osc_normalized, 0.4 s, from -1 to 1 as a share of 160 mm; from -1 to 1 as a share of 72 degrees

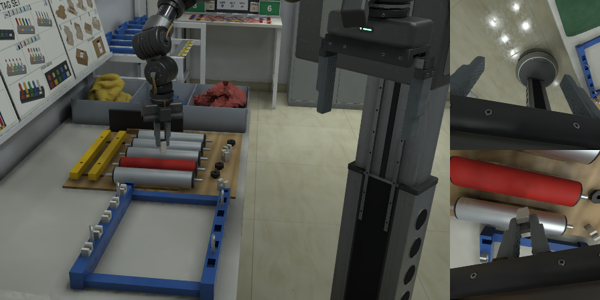R 287 -510 131, 0 0 -100, -92 40 0, 15. L 564 287 491, 0 0 -100, 0 -100 0, 110. Base. Camera 1097 598 691, -64 -66 -39, -73 68 3

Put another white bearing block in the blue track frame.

[0.468, 0.372, 0.015, 0.005, -0.001, -0.063, 1.00, 0.000, 0.000, 0.000, 0.000, 0.000, 0.000, -1.00, 0.000, 0.000, 0.000]
